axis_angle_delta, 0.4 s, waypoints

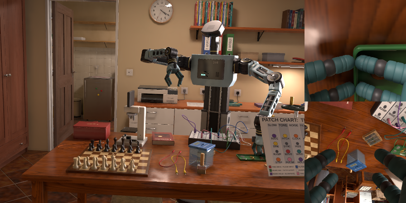R 441 -137 1147, 32 30 -90, -68 73 0, 48, tips 19 -32 131, 19 32 131, -19 32 131, -19 -32 131. L 443 417 757, 0 0 -100, 90 44 0, 0, tips 19 8 109, 19 -8 109, -19 -7 109, -19 8 109. Base. Camera 2223 615 1319, -88 -45 -15, -46 89 3

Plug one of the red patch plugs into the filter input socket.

right position: 0.0 0.0 0.0; gripper: 4.8; thumb: 0.0 -0.1 0.0; index: 0.0 0.0 0.0; middle: 0.0 0.0 0.0; ring: 0.0 0.0 0.0
left position: -2.3 -1.4 0.0; rotation: -0.02 0.06 -1.00 0.7; thumb: 0.0 -0.2 -0.2; index: 0.0 0.4 -0.3; middle: 0.0 0.3 -0.3; ring: 0.0 -0.4 -0.3
base: 0.0 0.0 0.0
